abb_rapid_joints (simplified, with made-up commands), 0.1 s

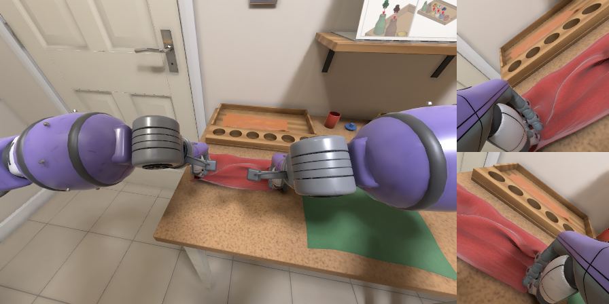R joints 136 39 -107 132 -130 82 -78, 478 -73 15, 1 0 -100, 100 -3 1, 0, tips 15 50 120, 23 52 125, 4 56 125, -12 49 122. L joints 110 52 -78 132 44 -87 76, 493 128 14, 1 0 -100, -100 3 -1, 0, tips 15 -46 121, 23 -55 125, 4 -55 123, -12 -53 122. Torso joints 254. Base. Head 8 42. Camera 213 12 362, 74 10 -67, 14 -99 0
T_ROB_R: MoveAbsJ [136.0,38.9,-107.1,132.4,-130.3,82.0,-78.5], v10, fine, tool0;
T_ROB_R: g_MoveTo 0.0;
T_ROB_R: Set_thumb [14.6,50.2,120.2];
T_ROB_R: Set_index [22.8,52.2,124.5];
T_ROB_R: Set_middle [3.7,56.2,125.2];
T_ROB_R: Set_ring [-12.4,49.3,121.9];
T_ROB_L: MoveAbsJ [109.6,52.0,-78.3,132.4,44.2,-86.9,76.2], v10, fine, tool0;
T_ROB_L: g_MoveTo 0.0;
T_ROB_L: Set_thumb [15.4,-46.4,121.0];
T_ROB_L: Set_index [23.4,-55.4,124.7];
T_ROB_L: Set_middle [4.2,-54.9,123.5];
T_ROB_L: Set_ring [-12.5,-52.6,121.8];
Set_torso [253.8];
Set_base [0.0,0.0,0.0];
Set_head [8.0,42.0];

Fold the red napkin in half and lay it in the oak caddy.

T_ROB_R: MoveAbsJ [135.7,39.1,-107.3,132.3,-130.5,81.8,-78.5], v20, fine, tool0;
T_ROB_R: Set_thumb [18.7,68.7,110.3];
T_ROB_R: Set_index [19.6,36.9,117.7];
T_ROB_R: Set_middle [4.9,46.0,120.6];
T_ROB_L: MoveAbsJ [109.6,51.9,-78.3,132.3,44.2,-86.9,76.2], v10, fine, tool0;
T_ROB_L: Set_thumb [18.4,-68.4,110.0];
T_ROB_L: Set_index [19.4,-38.4,117.7];
T_ROB_L: Set_middle [4.1,-48.9,121.5];
T_ROB_L: Set_ring [-12.5,-53.1,121.8];
Set_base [0.1,0.0,0.0];
